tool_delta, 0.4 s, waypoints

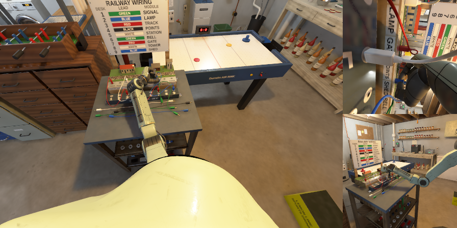R -95 591 742, 73 49 48, -47 -15 87, 0, tips 20 42 128, 24 68 132, 8 55 75, -13 51 67. Base. Camera 668, 0 81 58, 100 0 0

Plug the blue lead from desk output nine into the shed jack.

R496502499501500499500t506522488i505478485m500499500r500500500 B500500500
